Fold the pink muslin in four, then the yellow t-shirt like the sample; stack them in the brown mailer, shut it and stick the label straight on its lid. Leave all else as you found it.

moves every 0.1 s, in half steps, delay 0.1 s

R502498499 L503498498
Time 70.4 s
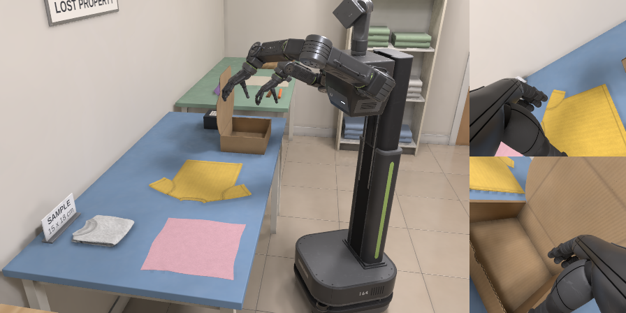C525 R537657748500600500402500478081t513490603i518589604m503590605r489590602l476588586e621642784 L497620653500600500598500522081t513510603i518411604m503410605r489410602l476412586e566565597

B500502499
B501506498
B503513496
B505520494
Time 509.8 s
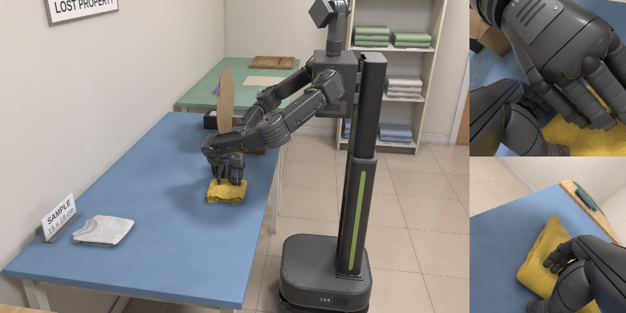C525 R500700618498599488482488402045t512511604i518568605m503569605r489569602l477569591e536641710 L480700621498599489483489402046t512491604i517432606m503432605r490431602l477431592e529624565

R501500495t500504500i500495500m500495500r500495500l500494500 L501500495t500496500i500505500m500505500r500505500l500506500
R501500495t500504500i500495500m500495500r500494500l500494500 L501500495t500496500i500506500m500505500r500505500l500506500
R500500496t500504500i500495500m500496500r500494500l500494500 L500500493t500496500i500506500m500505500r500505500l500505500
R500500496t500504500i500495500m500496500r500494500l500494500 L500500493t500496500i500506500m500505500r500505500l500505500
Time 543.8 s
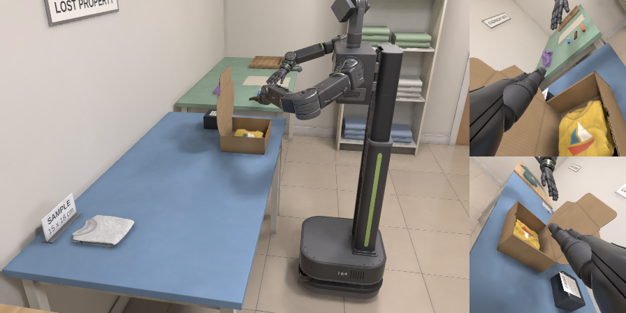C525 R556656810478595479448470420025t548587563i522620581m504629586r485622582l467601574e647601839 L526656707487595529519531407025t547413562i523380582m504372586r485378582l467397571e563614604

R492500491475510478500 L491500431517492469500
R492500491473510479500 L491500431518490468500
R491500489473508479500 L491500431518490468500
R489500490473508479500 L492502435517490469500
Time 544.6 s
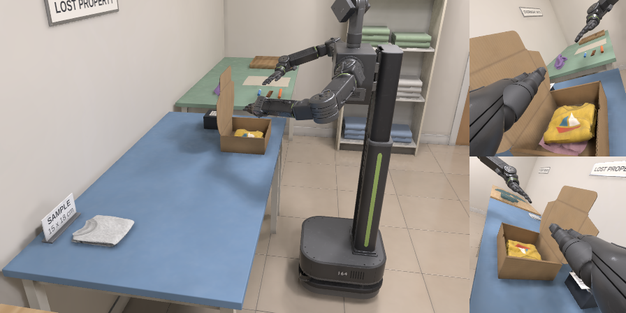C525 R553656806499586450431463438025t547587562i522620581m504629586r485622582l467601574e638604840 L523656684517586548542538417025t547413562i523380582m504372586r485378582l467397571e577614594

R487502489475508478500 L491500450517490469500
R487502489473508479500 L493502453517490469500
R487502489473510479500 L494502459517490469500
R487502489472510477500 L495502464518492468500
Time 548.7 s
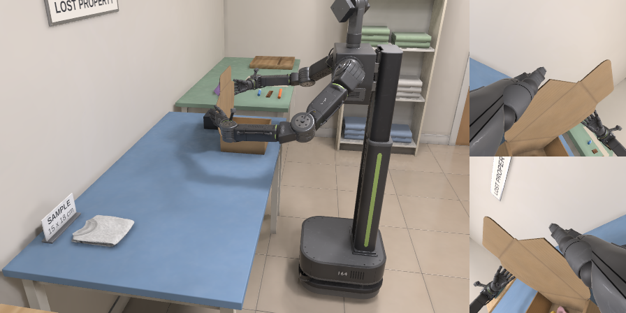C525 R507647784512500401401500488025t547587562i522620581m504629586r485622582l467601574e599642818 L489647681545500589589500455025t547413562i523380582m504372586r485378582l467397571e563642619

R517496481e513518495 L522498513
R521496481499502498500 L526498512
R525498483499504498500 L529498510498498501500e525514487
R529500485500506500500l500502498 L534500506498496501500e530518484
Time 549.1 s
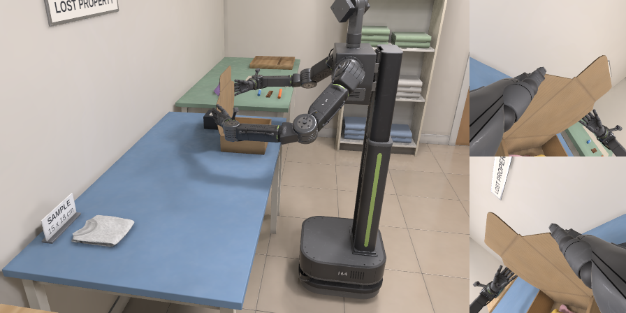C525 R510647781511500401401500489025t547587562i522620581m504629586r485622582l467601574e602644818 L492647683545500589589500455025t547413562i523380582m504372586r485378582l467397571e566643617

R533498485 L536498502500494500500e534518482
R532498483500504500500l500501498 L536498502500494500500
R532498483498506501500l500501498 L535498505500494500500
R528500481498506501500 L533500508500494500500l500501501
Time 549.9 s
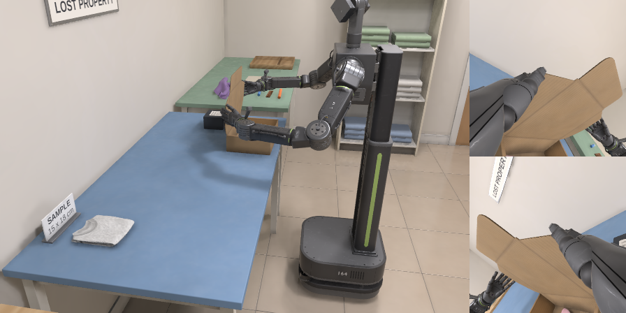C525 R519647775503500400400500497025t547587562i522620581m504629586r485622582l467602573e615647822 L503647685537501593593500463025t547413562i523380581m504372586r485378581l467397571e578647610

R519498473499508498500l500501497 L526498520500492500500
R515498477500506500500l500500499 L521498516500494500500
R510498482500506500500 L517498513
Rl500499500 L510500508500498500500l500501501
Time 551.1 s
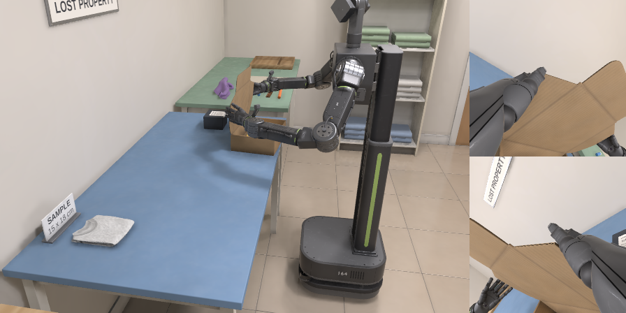C525 R522647770495500400400500505025t549587563i522620581m504629586r485622582l467601574e621647823 L507647689530501595595500470025t547413562i522380581m504372586r485376580l466398573e583647607

R503500517500514500500 L487500494502492499500i500499500
R504502523500518500500 L482502490500490500500l500499498
R504502526500520500500t501500500e527508498 L481502488500488500500r500499499
R505502527500522500500 L479502489500486500500
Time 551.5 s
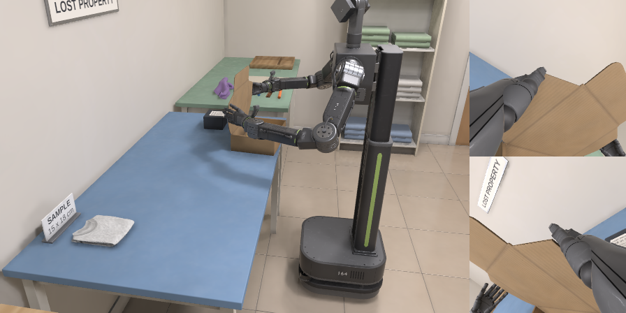C525 R522647772487500401401501513025t547587563i522620581m504629586r485622582l467601574e624647824 L505647688526500597597500474025t547413562i522379581m504372586r485380583l466397572e583648607

R504502526500524500500t499500500 L479502489501486502500l500501500
R504502526500524500500t497501500 L478502487501486502500r500499499l500498498
R502502527498522501500 L478502487500486500500
R504502526499522503500t499501500 L478502487500486500500
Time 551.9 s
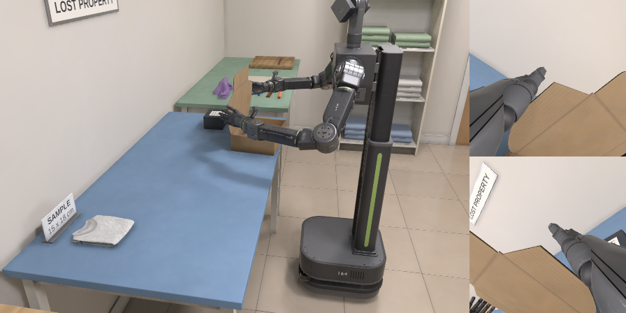C525 R522648777473500404404501527025t547587563i522620581m504629586r485622582l467601574e630648824 L500648686518500598598500482025t547413562i522379581m504372586r485379582l467399575e583649608

R504502526501522502500t501500500 L479502489502486499500l500500499
R504500526500524500500 L479502489502486499500l500500499
R504502526500522500500t499500500 L479500489500484500500
R504502526500522500500t499500500 L478500487500484500500
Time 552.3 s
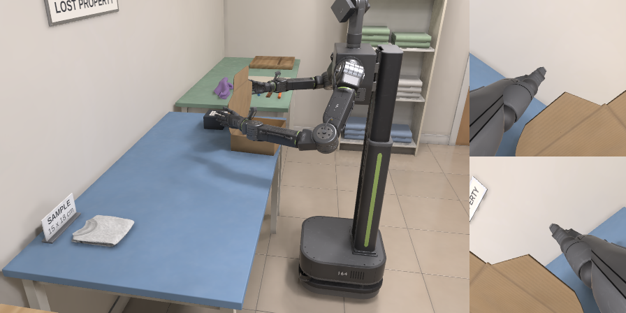C525 R521648782460500408408500540024t546588563i522620581m504629586r485622582l467602574e634648824 L496648684509499600600500491025t547413562i522379581m504372586r485378582l467398572e583649608

R504502526500522500500t501500500 L478500487500486500500
R503500524500522500500 L479502489500488500500
R503502521498520501500 L483502491501488502500
R503502517498516501500 L486502492501490502500
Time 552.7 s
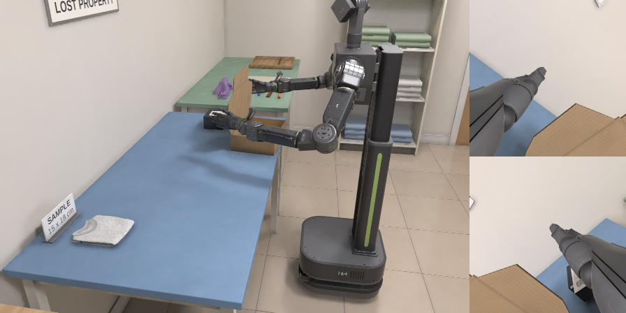C525 R521649787448500415415500552024t547587562i522620581m504629586r485622582l467602574e637648824 L491649682501500600600500499025t547413562i522379581m504372586r485378582l467397571e583650609

R503502512500512500500l500500499 L490500494500492500500
hold
R502498503l500500499
Rl499502497
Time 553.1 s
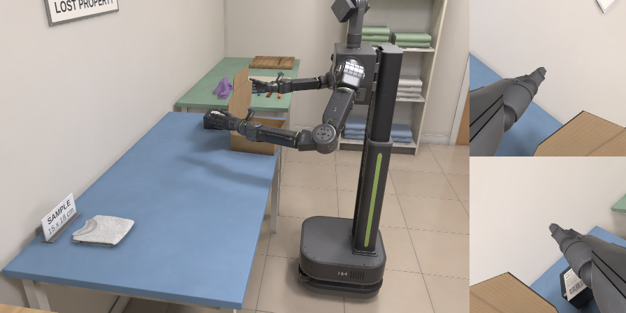C525 R521649790441500419419500559025t547587562i522620581m504629586r485622582l467601575e639648824 L489649681496499600600500504025t547413562i522379581m504372586r485378582l467397571e583650609

hold
hold
Lt503501501i500502502
L502500499t516516510i500508509m500505505r500507507l500501502
Lt518540525i499516514m501517513r502540520l502516512
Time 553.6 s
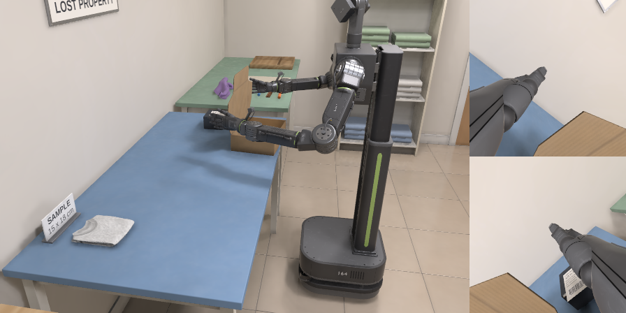C525 R521649790441500419419500559025t547587562i522620581m504629586r485622582l467601575e639647824 L489649681496499600600500504025t549414563i522381583m504372586r485379582l467397571e583650609

Lt499563537i498523517m501530517r505576504l509552512
L502498499t463575533i498521513m501530513r506575470l514566487
Lt451559518i499514507m501521507r504543455l511548466
Lt466534504m501510502r502512469l509517468
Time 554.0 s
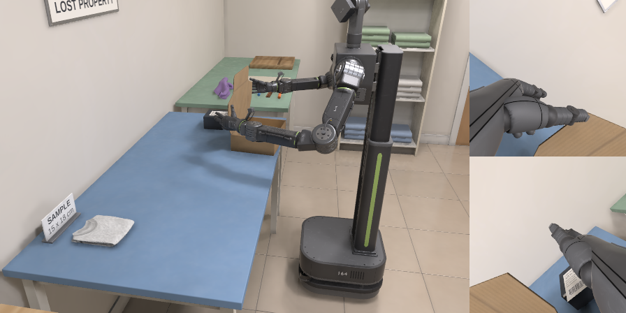C525 R521649790441500419419500559025t547587562i522620581m504629586r485622582l467601575e639647824 L489649681496499600600500504068t542486605i520408603m505404604r491462576l475461574e583650609

Lt486517497m500504500l504501485
Lt492507498
Rt502498501i500499502 Lr500500499
Rt515484510i499492509m500495506r500493507l501500500
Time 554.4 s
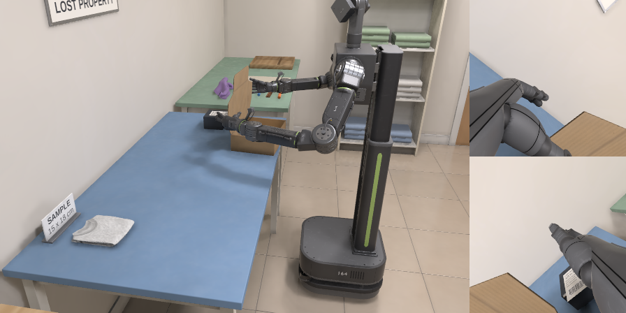C525 R521649790441500419419500559025t547587562i522620581m504629586r485622582l467601575e639647824 L489649681496499600600500504081t515510604i520411604m505411605r492467556l482467551e583650609

Rt518460525i499483516m501482514r502458520l502484510
Rt500437536i498476518m501473517r505423503l509450509
Rt463425533i498477514m501468513r506426469l514436484
Rt451441518r504457459l512454466
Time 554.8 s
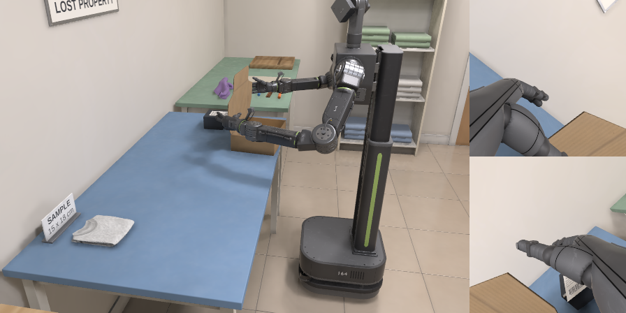C525 R521649790441500419419500559052t560538594i521600599m505606602r489558596l473564588e639647824 L489649681496499600600500504081t513510603i520411604m505411605r492466556l482467550e583650609

Rt466467504l509484470
Rt486483497l504498487
Rt492493498r500500495l501500495
R502500499t494505500i500492502m500494500r500501495l500500497 L503498501t500496501i500505501m500506500
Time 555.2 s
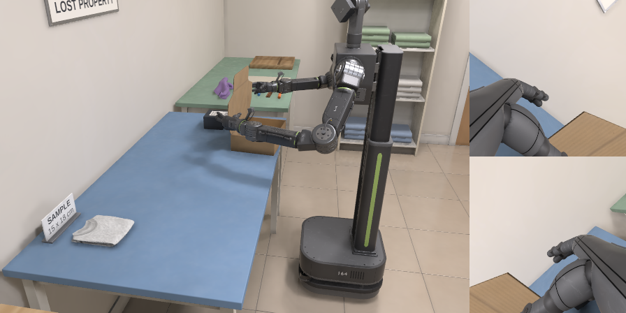C525 R521649790441500419419500559081t518492604i520590604m505590606r492533560l482532553e639647824 L489649681496499600600500504081t513510603i520411604m505411605r492466556l482467550e583650609

R500500496t496506501 L502498503
R499498494i500493500r500500499 L501498506t500496501i500506500m500506500
R498498489498498501500t500504500i500496500m500496500 L502500508t500494500i500505500m500506500
R497498488i500497500m500496500 L503500512500502500500i500505500m500506500
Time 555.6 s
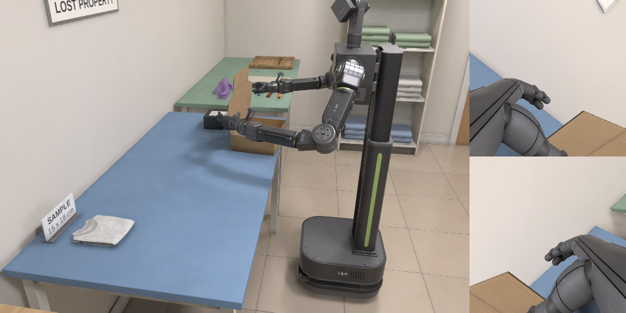C525 R521649789441500419419500559073t513497605i520580606m505584606r492534556l482533551e639648824 L489649682496499600600500504076t513506604i520418605m505417605r492466556l482467550e582650610

R495500487t500503500i500495500m500496500 L504498514t500496500i500505500m500505500
R494498485501498502500t500503500i500496500m500496500 L502498515500504500500t500495500i500505500m500505500
R494500485t500504500i500497500m500496500 L502498515t500495500i500505500m500505500
R495498484500496500500i500496500m500496500 L502500515t500495500i500505500m500505500e489496504
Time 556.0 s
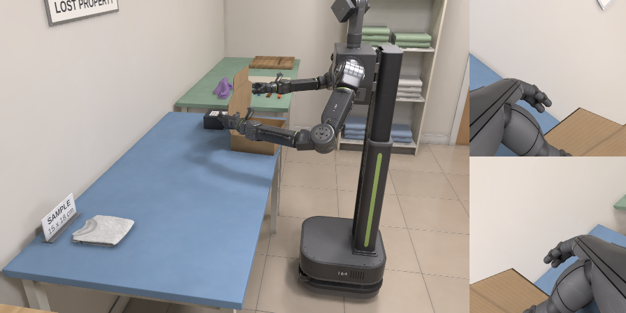C525 R520649787442499418418500558064t513501605i519576606m505579606r492534556l482533551e637648823 L489649684497499600600500503062t513499605i520425605m505424605r492466556l482467550e582650610

R496498486t500503500m500495500 L502498515500502500500t500495500i500505500m500505500
R495498484t500503500i500496500m500495500 L502498515500504500500t500495500i500505500m500505500
R494498485500498500500t500503500i500496500m500495500 L502498515t500495500i500505500m500505500
R494500485t500503500i500496500m500495500 L504500514t500495500i500505500m500505500
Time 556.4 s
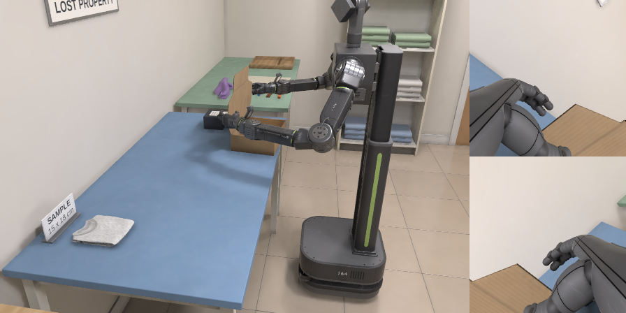C525 R518649784443499418418500557054t513505605i519571606m505573606r492534556l482533551e635648823 L489649687499499600600500501050t513493605i520431605m505431605r492466556l482467550e580650611

R495500487500498500500t500503500i500496500m500495500 L504500514500502500500t500495500i500505500m500505500
R496498486t500503500i500496500m501495500 L502498515t500495500i500505500m500505500
R496498486501498502500t500504500i500495500m501495500 L501498513500504500500t500496500i500505500m500505500
R497498488i500495500m500494500 L502498511t500496500i500505500m500504500
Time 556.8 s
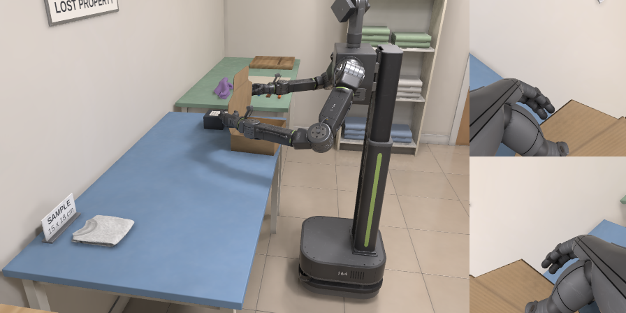C525 R517649782444499417417500556045t513509605i519566606m505567606r492534556l482533551e633648824 L489649690500499600600500500038t513487605i520437605m505437605r492466556l482467550e579650612

R497500490500498500500t500504500i500495500m500494500 L502500508t500496500i500505500m500504500
R499500494500498500500t500504500i500494500m500494500 L503498505t500496500i500505500m500504500
Rt500504500i501494500m500494500 L502498503t500495500i500505500m500504500
Rt500505500i500494500m500494500 Lt500495500i500505500m500504500
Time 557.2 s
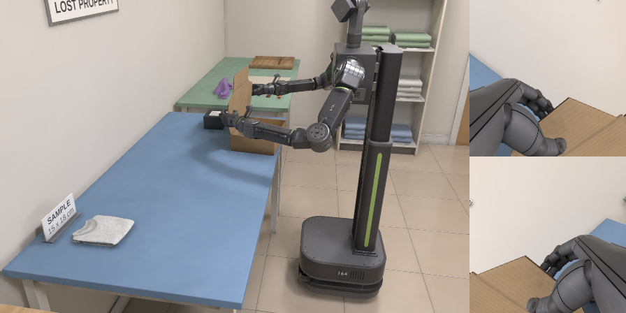C525 R516649780445499416416500555034t513513605i519559606m505560606r492534556l482533551e631648823 L489649691501499600600500499027t513482605i520443605m505442605r492466556l482467550e578650613

R502498499t500505500i500494500m500494500 Lt500495500i500505500m500504500
Rt500506500i500494500m500494500 Lt500495500i500505500m500504500
Rt500506500i500494500m500494500 Lt500495500i500505500m500504500
Rt500506500i500494500m500494500 Lt500495500i500505500m500505500
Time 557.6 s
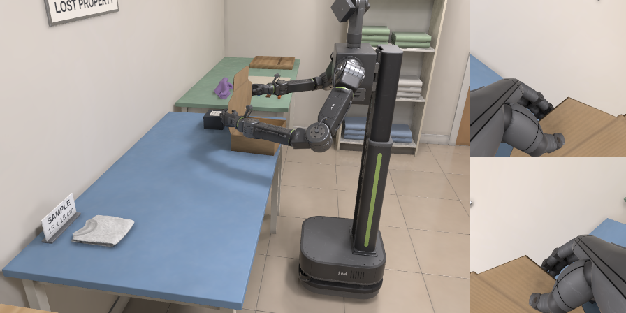C525 R516649780445499416416500555020t513519605i520552606m505552606r492534556l482533551e631649823 L489649691501499600600500499016t513477605i520450606m505447605r492466556l482467550e578650613

Rt500506500i500493500m500494500 Lt499495500i500506500m500505500
Rt500506499i500493499m500494499 Lt499495500i500506500m500505500
Rt499506499m500494499 Lt500495500m500505500
Rt499506500 Lt500495500i500501499m500505500
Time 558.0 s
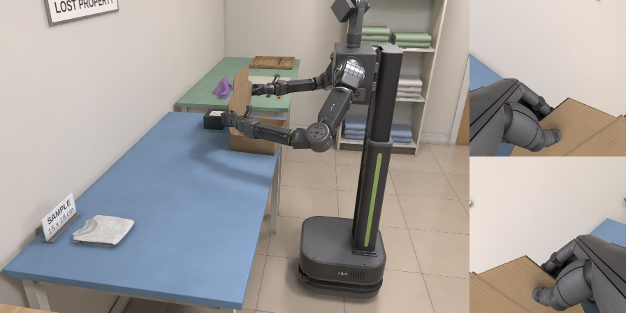C525 R516649780445499416416500555005t513527604i520543605m505544605r492534556l482533551e631649823 L489649691501499600600500499004t512471605i520455606m505453605r492466556l482467550e578650613

Ri500499500m500498500 Lt500498500i500502499m500501500
Rt501503499i499499500m500498499 Lt501490497i499507498m500503498r500500499l500500499
Rt502512495i498494497m499493496r500500498l501500498 Lt502482492i497512496m500507495r500500497l500500498
Rt502520491i497490495m498489493 Lt503477489i496514494m499510494
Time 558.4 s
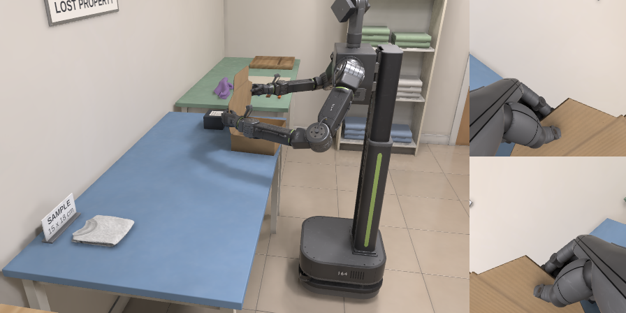C525 R516649780445499416416500555001t513529605i520543605m506543606r492534556l482532550e631649823 L489649691501499600600500499000t513468605i521457606m505455605r492466555l482467550e578650613

Rt502521490i497490495m498489493r500500497l501500498 Lr500500497l500500498
Rt502521491i497489495m498488493l501500498 Lt503477489i497514494m499510495l501500498
Rr500500498l501500498 Lr500500498
Ri500488495r500500498l500500498 Lr500500498l500500498
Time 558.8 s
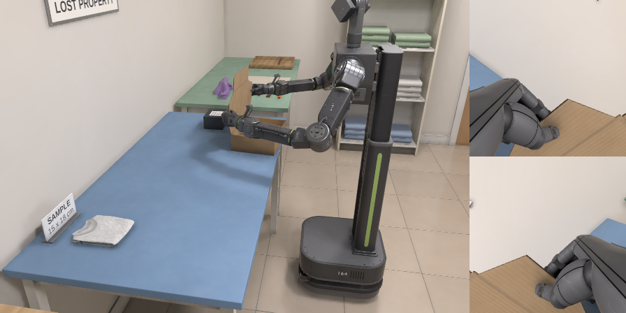C525 R516649780445499416416499555000t512531604i515541604m505542605r492533553l483533548e631649823 L489649692502499600600500498000t511468604i517458606m501457604r492467552l483467547e578650613

Rr500500498l500500498
L502500499i497512495m503508496r500500498l500500498
Ri497491496r500500498l500500498 L502500499498498501500
R502498499500504500500 L503500498498496501500
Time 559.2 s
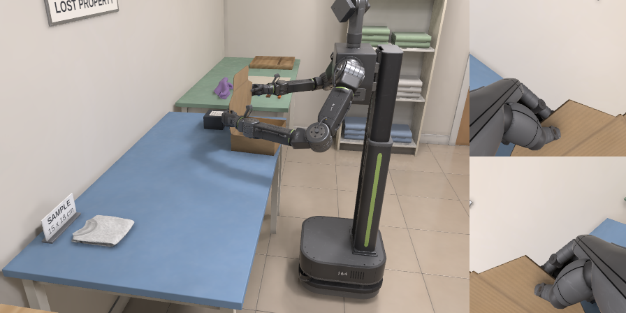C525 R516649780445499416416500555000t513530604i521540605m504541605r492533551l482533546e631649823 L489649692502499600600500498000t512469604i522460605m504458604r492467550l482467545e578650613

R499498498500506500500 L502498496501492502500t502475489i494510495m500506496r500499499l500499498
R499500498500510500500r500501498l500501499 L502498496501488502500
R496500498500512500500 L500498496500482500500
R493500497500516500500 L500500496500478500500r499499499l500499499
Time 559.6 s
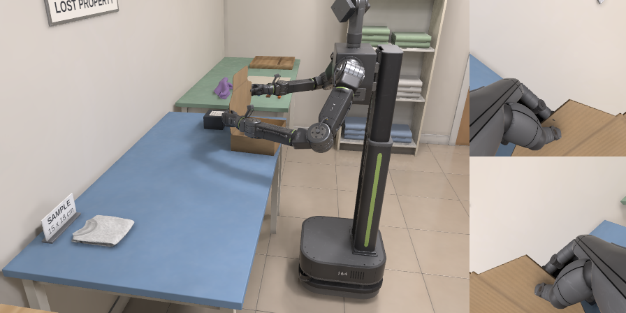C525 R516649780442499419419500558000t513531604i519541605m504541605r492534548l482533544e631648823 L489649691497500600600500503000t513469605i520459605m505458604r492466548l482466543e579650612

R491500496502518499500 L501500495500476500500
R491500496501520497500 L501500495500474500500
R491500496501520497500 L501500495500474500500
R492500495500520500500t501521491i497489495m500489494r500501499l500501499e486508492 L501500497500474500500m499505497r500499499
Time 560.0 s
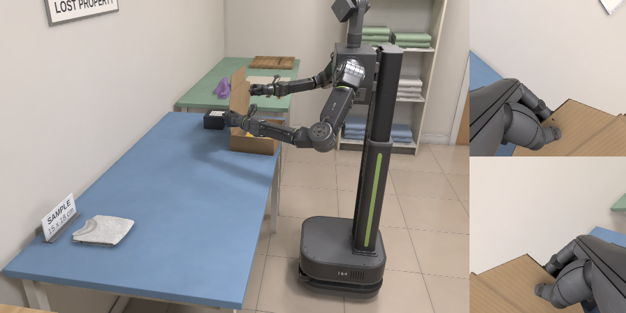C525 R514649780433500425425500567000t513531604i519541605m504541605r492534548l482534544e629647824 L489649691482500598598500518000t513470605i520459605m505459604r491465548l482465542e580648610

R491500493500520500500e487516487 L501500497499474503500
R491500493500520500500 L502502499499472503500
R489502493500520500500 L503502498500472500500
R489502493500520500500i501487494r499501500l500501500 L502502499500472500500
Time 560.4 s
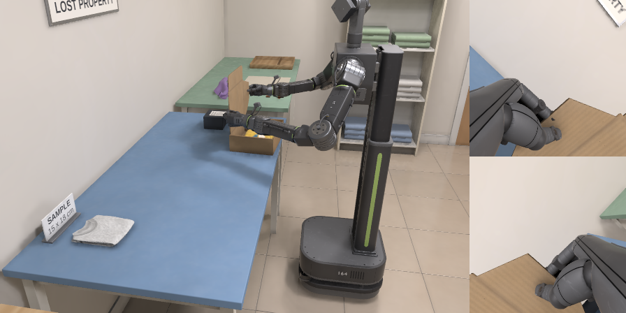C525 R512649779425500434434500575000t512531604i515542605m504541605r492535547l482535543e627648823 L488649690467500595595500533000t513470605i520459605m504459604r491464547l482465542e580646608

R489502493500520500500 L502502499500472500500
R489502490500522500500 L502502499500472500500
R489502490499522498500 L503502501500472500500
R489502490500522500500 L503502501500472500500t502473488i496513494m500504498
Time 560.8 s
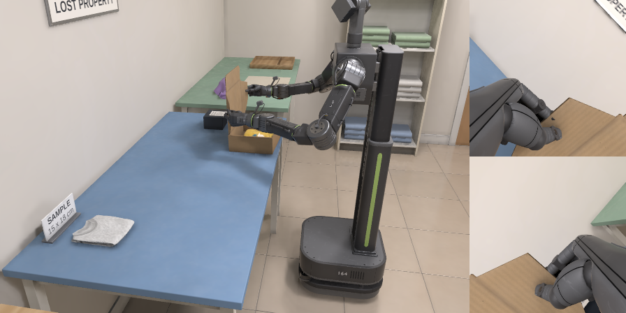C525 R510649779418500443443500582000t512531604i516542605m504541605r491536547l481535543e624651820 L488649690453501588588500547000t513470605i520458605m504459604r491464547l482465542e579645608

R489502490500520500500 L501502502500474500500
R488502488500520500500 L501502502500474500500
R488502488500520500500t500521491i500487494 L501504502501474502500
R487502487500518500500 L501504502501474502500
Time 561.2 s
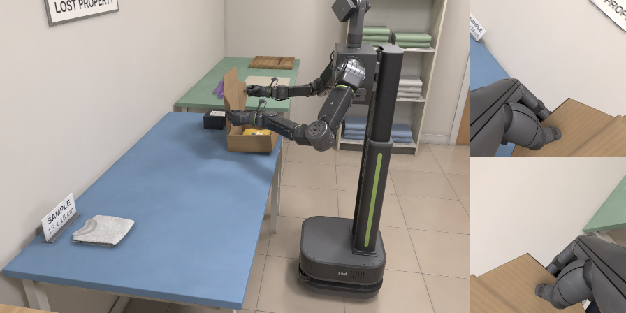C525 R508649778412500453453500588000t512531604i516542605m504541605r491536547l481536543e620655816 L488649690440501580580500560000t512470605i517458605m505459604r491464547l482465542e578648611

R487502487500518500500i499488495 L502504503501476502500
R487500487500516500500i496492497 L502504503500476500500
R490500487500516500500 L503504505500478500500
R490500487500514500500 L501504506500478500500
